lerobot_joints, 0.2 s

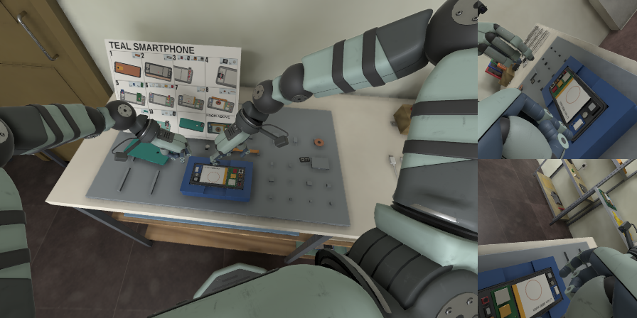R joints 135 30 28 115 3 -30 -94, 420 -94 142, 0 1 -100, -7 100 1, 37, tips 12 6 95, 12 73 96, 6 37 62, -8 34 55. L joints 115 6 14 77 -39 -48 -82, 493 35 93, -4 -10 -99, 38 92 -11, 0, tips 18 -37 67, 15 -40 104, 5 -36 63, -8 -34 56. Torso joints 759. Base. Head -18 57. Camera 122 -22 628, 51 -16 -84, -31 -95 0
{"right_j1.pos": 135.0, "right_j2.pos": 30.3, "right_j3.pos": 28.1, "right_j4.pos": 114.9, "right_j5.pos": 3.2, "right_j6.pos": -29.5, "right_j7.pos": -93.6, "right_grip.pos": 46, "right_thumb_x.pos": 12.4, "right_thumb_y.pos": 5.6, "right_thumb_z.pos": 94.8, "right_index_x.pos": 12.3, "right_index_y.pos": 73.2, "right_index_z.pos": 96.3, "right_middle_x.pos": 5.6, "right_middle_y.pos": 36.6, "right_middle_z.pos": 61.9, "right_ring_x.pos": -8.1, "right_ring_y.pos": 33.9, "right_ring_z.pos": 55.4, "left_j1.pos": 114.9, "left_j2.pos": 5.7, "left_j3.pos": 14.1, "left_j4.pos": 76.9, "left_j5.pos": -38.8, "left_j6.pos": -47.7, "left_j7.pos": -82.2, "left_grip.pos": 0, "left_thumb_x.pos": 17.8, "left_thumb_y.pos": -36.8, "left_thumb_z.pos": 67.5, "left_index_x.pos": 14.5, "left_index_y.pos": -39.7, "left_index_z.pos": 104.5, "left_middle_x.pos": 5.2, "left_middle_y.pos": -36.3, "left_middle_z.pos": 62.7, "left_ring_x.pos": -8.2, "left_ring_y.pos": -33.7, "left_ring_z.pos": 55.7, "t1.pos": 759.1, "forward.pos": 0.0, "left.pos": 0.0, "turn_left.pos": 0.0, "pan.pos": -17.8, "tilt.pos": 57.3}

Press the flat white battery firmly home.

{"right_j1.pos": 140.8, "right_j2.pos": 36.3, "right_j3.pos": 25.1, "right_j4.pos": 123.4, "right_j5.pos": 6.3, "right_j6.pos": -19.0, "right_j7.pos": -84.9, "right_grip.pos": 45, "right_thumb_x.pos": 12.0, "right_thumb_y.pos": 6.3, "right_thumb_z.pos": 95.0, "right_index_x.pos": 12.3, "right_index_y.pos": 73.1, "right_index_z.pos": 96.2, "right_middle_x.pos": 5.6, "right_middle_y.pos": 36.8, "right_middle_z.pos": 61.3, "right_ring_x.pos": -8.1, "right_ring_y.pos": 34.1, "right_ring_z.pos": 54.9, "left_j1.pos": 112.9, "left_j2.pos": 4.8, "left_j3.pos": 17.3, "left_j4.pos": 80.5, "left_j5.pos": -40.2, "left_j6.pos": -42.5, "left_j7.pos": -81.9, "left_grip.pos": 0, "left_thumb_x.pos": 17.8, "left_thumb_y.pos": -37.2, "left_thumb_z.pos": 67.3, "left_index_x.pos": 14.0, "left_index_y.pos": -40.6, "left_index_z.pos": 105.1, "left_middle_x.pos": 4.8, "left_middle_y.pos": -36.2, "left_middle_z.pos": 62.3, "left_ring_x.pos": -8.3, "left_ring_y.pos": -33.8, "left_ring_z.pos": 55.9, "t1.pos": 759.1, "forward.pos": 0.0, "left.pos": 0.0, "turn_left.pos": 0.0, "pan.pos": -17.6, "tilt.pos": 57.3}
